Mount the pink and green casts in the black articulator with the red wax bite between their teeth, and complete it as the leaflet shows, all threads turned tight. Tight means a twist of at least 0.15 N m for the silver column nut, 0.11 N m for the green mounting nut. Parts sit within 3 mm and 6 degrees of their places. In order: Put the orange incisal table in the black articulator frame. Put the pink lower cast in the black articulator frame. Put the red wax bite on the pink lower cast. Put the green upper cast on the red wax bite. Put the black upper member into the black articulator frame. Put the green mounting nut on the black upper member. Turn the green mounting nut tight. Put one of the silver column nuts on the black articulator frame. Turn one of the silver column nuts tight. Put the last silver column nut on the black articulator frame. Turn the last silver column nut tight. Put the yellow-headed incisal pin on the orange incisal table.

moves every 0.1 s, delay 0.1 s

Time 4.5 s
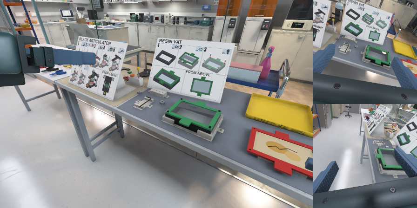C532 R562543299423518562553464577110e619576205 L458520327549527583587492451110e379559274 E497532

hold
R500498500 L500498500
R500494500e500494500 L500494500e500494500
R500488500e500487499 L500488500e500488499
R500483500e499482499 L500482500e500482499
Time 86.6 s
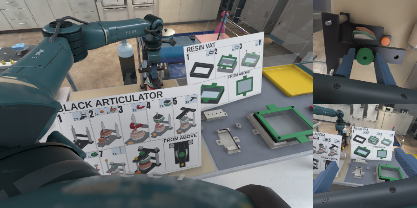C547 R592537251474518595588464531110e583570142 L495608396500600500517500402038e443543343 E533547

L500500500500450500500
L500500500500449500500
L499501500499448500500
L500500500499448500500
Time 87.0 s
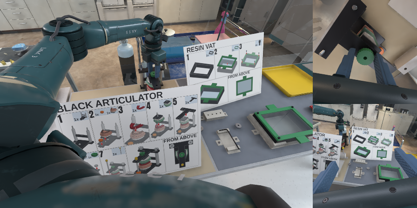C547 R592537251474518595588464531110e583570142 L495608397500600500579500438038e443543343 E533547

L500500500500448500500
L500500500500448501500
L500500500500448500500
L500500500500448500500
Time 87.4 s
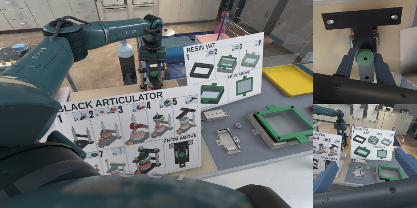C547 R592537251474518595588465531110e583570142 L495608397500600500599500511038e443543343 E533547

L499500500500448500500
L500500499500448500500
L500500499500448500500
L500500500499448500500e502497501
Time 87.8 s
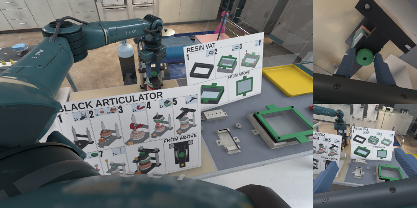C547 R592537251474518595588465531110e583570142 L495608396500600500563499578038e442544343 E533547

L500500500499448500500
L500500500500448501500
L500500500500448501500
L500500500500451500500
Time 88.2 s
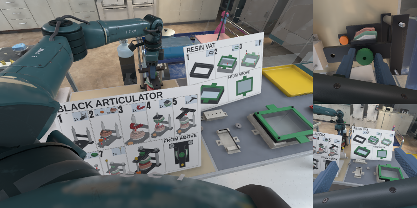C547 R592537251474518595588465531110e583570142 L495608396500600500491500600038e443543343 E533547

L500500500500470500500
L500500500500489500500
hold
L500500499500500500488
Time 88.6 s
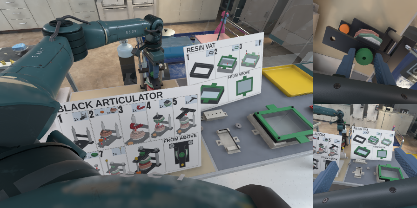C547 R592537251474518595588464531110e583570142 L495608396500600500455500589038e443543343 E533547

hold
hold
hold
hold
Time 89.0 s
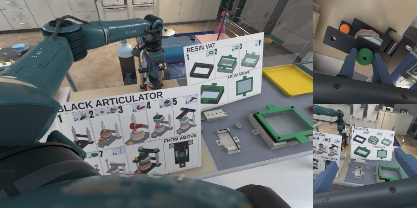C547 R592537251474518595588465531110e583570142 L495608396500600500455500589031e443543343 E533547

L500502501
L500504501500504500500
L500504500500522500500
L500504500500541500500
L500504501500550500500
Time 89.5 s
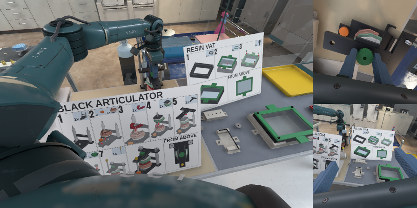C547 R592537251474518595588464531110e583570142 L495608396500600500484500599031e443543343 E533547

L500504501500553500500
L500504500500553500500
L500504500500553500500
L500504500500553500500
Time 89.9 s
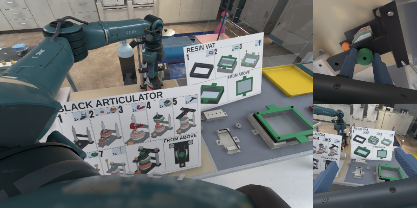C547 R592537251474518595588464531110e583570142 L495608397500600500558500582031e443544343 E533547

L500504500500553500500
L500504500500553500500
L500504500499553500500
L500504500500553500500e500498500
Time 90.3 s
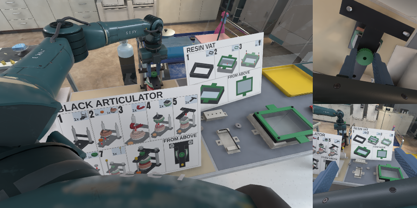C547 R592537251474518595588464531110e583570142 L495608397500600500598500518031e443544343 E533547

L500504500500553500500
L499504500500552500500
L499504500500553500500
L499504500500553500500
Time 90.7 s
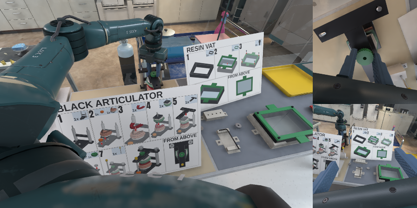C547 R592537251474518595588465531110e583570142 L495608397500600500583500444031e443543343 E533547

L499504500500553500500
L499504500500553500500
L499504500500549500500
L499504500500531500500
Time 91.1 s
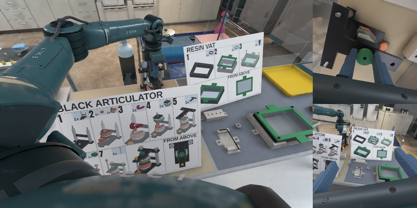C547 R592537251474518595588464531110e583570142 L495608397500600500522500402031e443543343 E533547

L499504500500512500500
hold
hold
L499502500
L499501500500500501510
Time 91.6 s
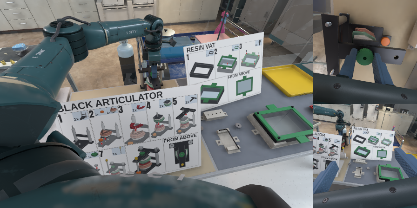C547 R592537251474518595588464531110e583570142 L495608396501600500511500401031e443543343 E533547

L499500500500500501507
hold
hold
L500500500500497499500
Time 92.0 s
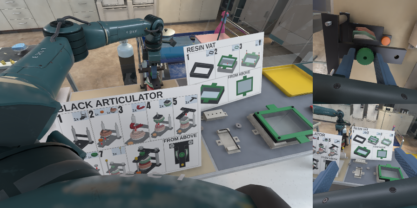C547 R592537251474518595588465531110e583570142 L495608396500600500511500401038e443543343 E533547

L500501501500479500500
L500501500500459500500
L500500500500450500500
L499500500500448500500
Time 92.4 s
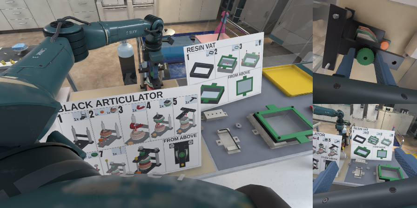C547 R592537251474518595588465531110e583570142 L495608396500600500550500413038e443544343 E533547

L500500500500448500500e501497501
L500500500500448500500
L500499500500448500500
L500500500499447500500
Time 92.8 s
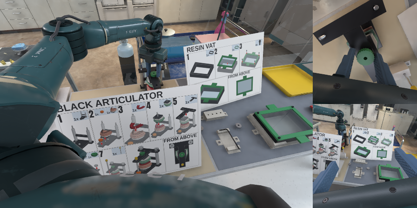C547 R592537251474518595588465531110e583570142 L495608396500600500596500473038e443543343 E533547

L500500500499448500500
L500500500500448500500
L500500500500448501500
L500501500500448501500
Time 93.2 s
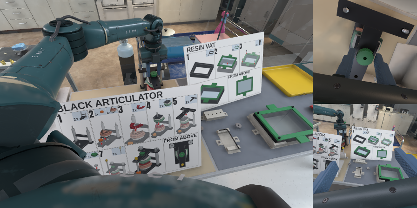C547 R592537251474518595588465531110e583570142 L495608396500600500588500548038e443543343 E533547

L500501500500448500500
L500500500500448500500
L499500500500448500500e499497500
L500500499500448500500
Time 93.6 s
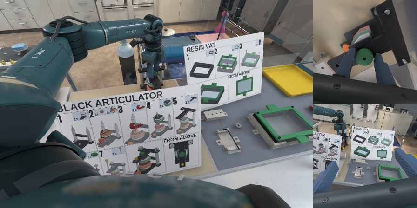C547 R592537251474518595588464531110e583570142 L495608396500600500529500596038e443543343 E533547

L500499499500448500500
L500499500500451500500
L500500500499469500500
hold
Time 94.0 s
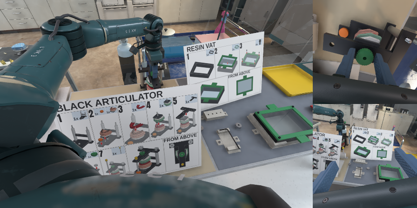C547 R592536251474518595588464531110e583570142 L495607396500600500459500591038e443542343 E533547

L500500500500499500500
L500500500500500500488
hold
hold
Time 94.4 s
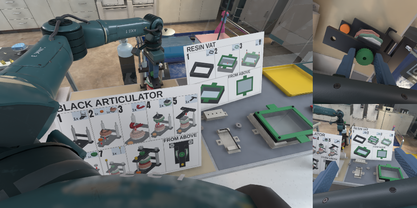C547 R592536251474518595588464531110e583570142 L495607396500600500455500589032e443542343 E533547

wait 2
L500502500
L500503500500504500500
L500504500500522500500
L500504500500541500500
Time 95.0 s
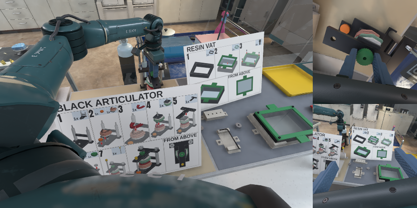C547 R592536251474518595588464531110e583570142 L495608396500600500460500592031e443543343 E533547

L500504500500550500500
L500504500500552500500
L500504500500553500500
L500504500500553500500
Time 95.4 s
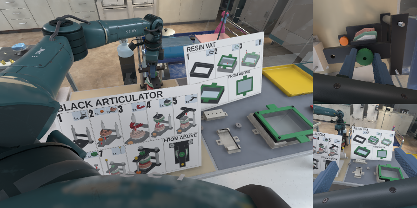C547 R592536251474518595588464531110e583570142 L495608397500600500531500595031e443543343 E533547

L500504500500553499500
L500504500500553499500
L500504500500553500500e499498499
L500504500500553500500
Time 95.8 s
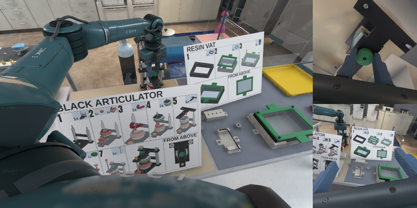C547 R592536251474518595588464531110e583570142 L495608397500600500589500546031e443543343 E533547

L500504500500553500500
L500504500500553500500
L500504499500553500500
L499504499500553500500
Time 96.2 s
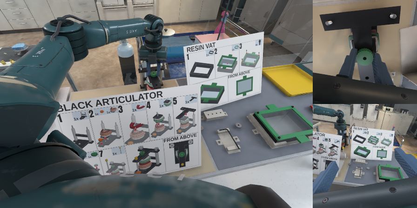C547 R592536251474518595588464531110e583570142 L495608397500600500595500470031e443543343 E533547

L499504499500553500500
L499504500499553500500
L499504500499553500500
L499504499500549500500
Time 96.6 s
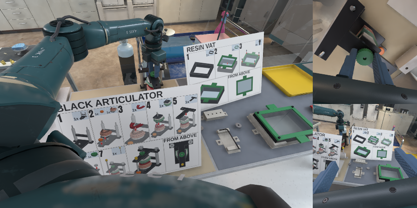C547 R592536251474518595588465531110e583570142 L495608397500600500547500412031e443543343 E533547

L499504499500531500500
L499504500
L499504500499502500500
hold
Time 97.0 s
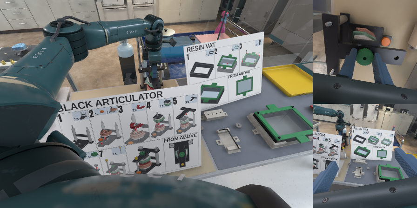C547 R592536251474518595588464531110e583570142 L495608397500600500512500401031e443543343 E533547

hold
L499502500
L499501500500500500510
L499500500500500500507
L499500500
hold
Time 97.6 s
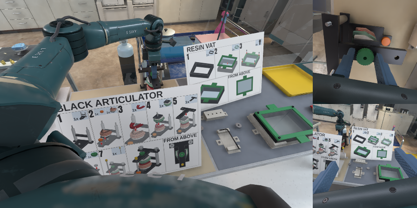C547 R592536251474518595588464531110e583570142 L495608396500600500512500401038e443543343 E533547

L500500500500497500500
L500500500500479500500
L500500500500459500500
L500500500500450500500e500497500
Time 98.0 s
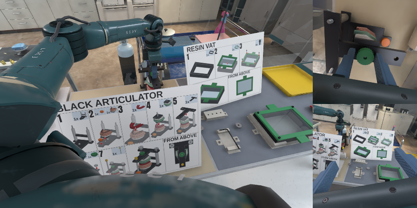C547 R592536251474518595588464531110e583570142 L495608396500600500532500405038e443543343 E533547

L500500500500448500500
L500500500500448500500
L500501500499448500500
L500500500499448500500
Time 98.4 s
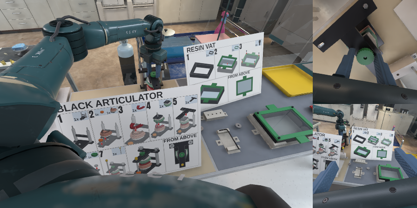C547 R592537251474518595588464531110e583570142 L495608396500600500589500455038e443543343 E533547

L500500500500448500500
L500500500500448501500
L500500500500448501500
L500500500500448500500
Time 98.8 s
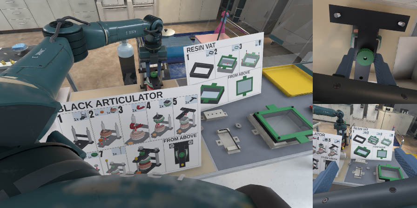C547 R592537251474518595588465531110e583570142 L495608396500600500595500530038e443544343 E533547

L499500500500448500500
L499500500500448500500e500497501
L500500500500448500500
L500500500500449500500
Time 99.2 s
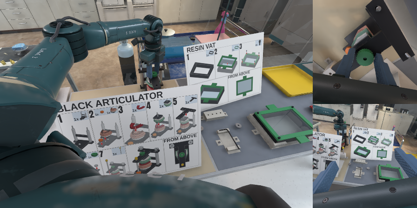C547 R592536251474518595588464531110e583570142 L495608396500600500547500589038e443542343 E533547

L500500500500449500500
L500500499499448500500
L500500499499451500500
L500500500500469500500
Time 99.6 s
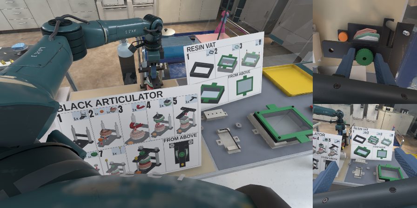C547 R592536251474518595588464531110e583570142 L495608396501600500472500596038e442543343 E533547

hold
hold
L500500500500500500488
hold
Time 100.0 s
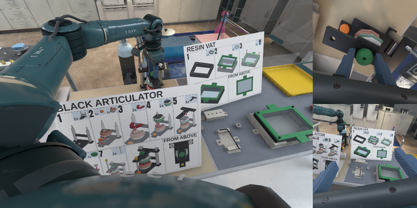C547 R592536251474518595588464531110e583570142 L495608396501600500455500589038e442543343 E533547

hold
hold
hold
L500502500500500500495
L500503500500504500500
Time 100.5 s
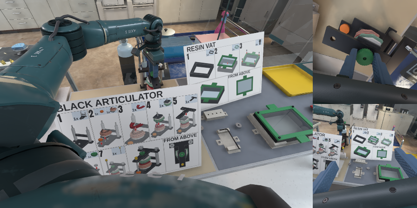C547 R592536251474518595588464531110e583570142 L495608396501600500455500589031e442543343 E533547

L500504500500522500500
L500504500500541500500
L500504500500550500500
L500504500500552500500
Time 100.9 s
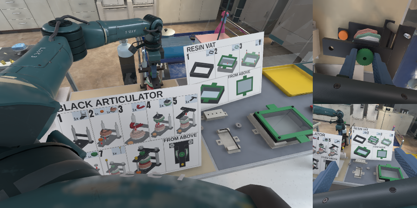C547 R592536251474518595588464531110e583570142 L495608397501600500503500600031e442543343 E533547

L500504500500553500500
L500504500500553500500
L500504500500553500500e501498500
L500504500500553500500
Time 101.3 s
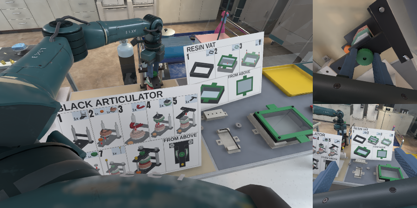C547 R592536251474518595588465531110e583570142 L495608397501600500572500569031e443543343 E533547

L500504500500553500500
L500504499500553500500
L500504499500553500500
L500504499500553500500
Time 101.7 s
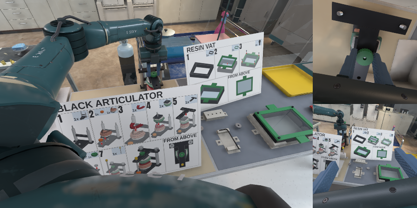C547 R592537251474518595588465531110e583570142 L495608397500600500600500499031e443543343 E533547

L500504499500553500500
L500504499500553500500
L500504499500553500500
L499504499500553500500
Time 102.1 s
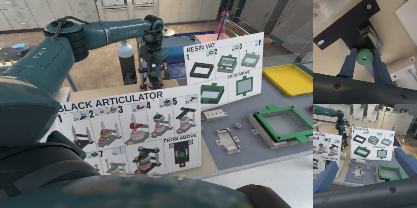C547 R592537251474518595588465531110e583570142 L495608397500600500571500429031e443543343 E533547

L499504500500553500500
L499504500499550500500
L499504500499531500500
L499504500500512500500
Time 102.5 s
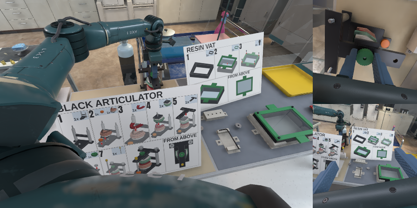C547 R592537251474518595588464531110e583570142 L495608397500600500514500401031e443544343 E533547

hold
hold
L499502500
L499500500500500500510
L499500500500500500507
